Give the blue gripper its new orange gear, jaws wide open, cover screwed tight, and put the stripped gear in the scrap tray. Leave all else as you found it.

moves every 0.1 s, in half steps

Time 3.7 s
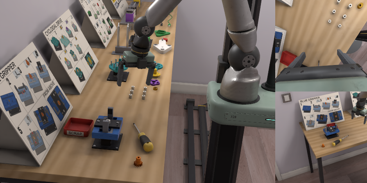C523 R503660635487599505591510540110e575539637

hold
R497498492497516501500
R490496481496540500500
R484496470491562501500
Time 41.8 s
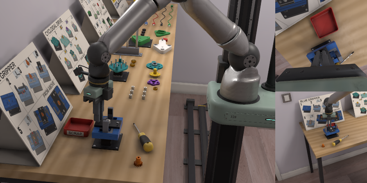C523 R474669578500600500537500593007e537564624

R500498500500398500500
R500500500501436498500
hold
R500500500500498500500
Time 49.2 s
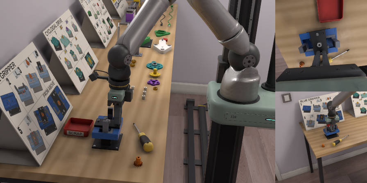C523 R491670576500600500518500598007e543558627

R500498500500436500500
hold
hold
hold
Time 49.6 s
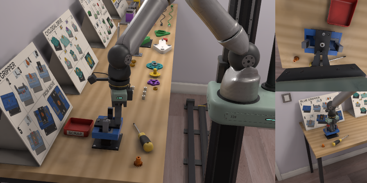C523 R491670576500600500489500599007e542559629

R500500500500516500510
R500500500500536500509
R500500500500566500500
R500500500500594500500
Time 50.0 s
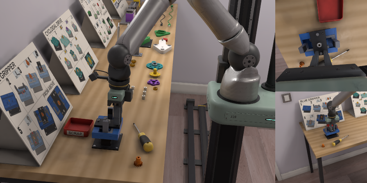C523 R491670576500600500527500596016e543558626

R500500500500608500500
R500500500500610500500
R500498500500610500500
R500500500500610500500e515496478
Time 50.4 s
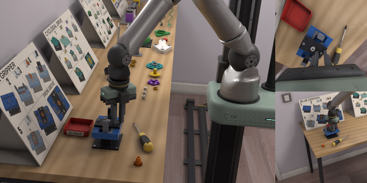C523 R491670576500600500590500544016e547556620

R500500500500608500500
R502500501500608500500
R500500500500608500500
R500500500500610500500
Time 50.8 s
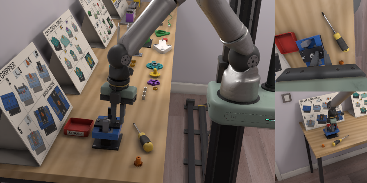C523 R491670576500600500593500463016e551555614

R500500500500610500500
R500500500500608500500
R500500500500608500500
R500500500500610500500
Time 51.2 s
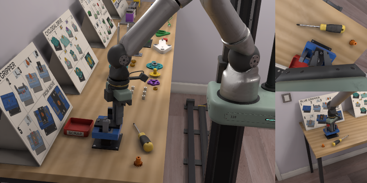C523 R491670576500600500535500406016e555555607

R500500500500610500500
R500500500500608500500
R500500500500608500500
R500500500500608500500
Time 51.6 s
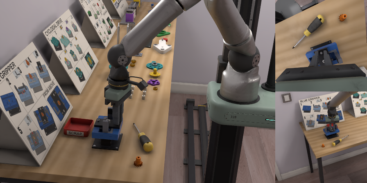C523 R491670576500600500454500411016e558556601

R500502500500610500500
R500502500500610500500
R500500500500610500500
R500500500500608500500e513508473
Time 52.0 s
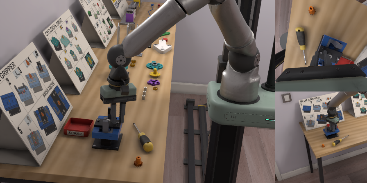C523 R491670576500600500403500475016e562558593

R502500501500608500500
R500500500500606500500
R501500498500594500500
R500500500500574500484
